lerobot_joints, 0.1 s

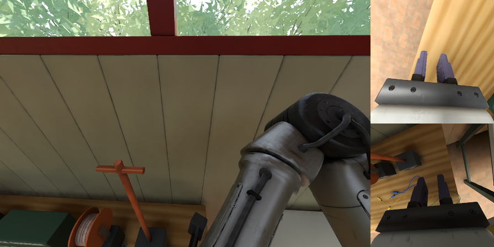R joints 121 10 -94 138 98 -94 150, 296 -30 338, 43 -20 -88, -44 -90 0, 23. L joints 75 120 -101 116 61 -64 91, 180 694 143, 4 39 -92, 99 -10 0, 23. Torso joints 504. Base. Head -15 32. Camera 247 -22 716, 82 -22 -52, -25 -97 0
{"right_j1.pos": 121.0, "right_j2.pos": 10.4, "right_j3.pos": -93.9, "right_j4.pos": 137.9, "right_j5.pos": 98.3, "right_j6.pos": -93.8, "right_j7.pos": 150.4, "right_grip.pos": 24, "left_j1.pos": 75.4, "left_j2.pos": 120.3, "left_j3.pos": -100.8, "left_j4.pos": 116.0, "left_j5.pos": 61.0, "left_j6.pos": -64.0, "left_j7.pos": 90.8, "left_grip.pos": 25, "t1.pos": 504.0, "forward.pos": 0.0, "left.pos": 0.0, "turn_left.pos": 0.0, "pan.pos": -14.7, "tilt.pos": 31.6}

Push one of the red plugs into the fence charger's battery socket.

{"right_j1.pos": 121.0, "right_j2.pos": 10.3, "right_j3.pos": -93.8, "right_j4.pos": 137.9, "right_j5.pos": 98.4, "right_j6.pos": -93.8, "right_j7.pos": 150.5, "right_grip.pos": 24, "left_j1.pos": 75.4, "left_j2.pos": 120.5, "left_j3.pos": -100.8, "left_j4.pos": 116.0, "left_j5.pos": 60.9, "left_j6.pos": -63.9, "left_j7.pos": 90.7, "left_grip.pos": 25, "t1.pos": 503.9, "forward.pos": 14.0, "left.pos": 41.0, "turn_left.pos": -3.5, "pan.pos": -14.7, "tilt.pos": 31.6}
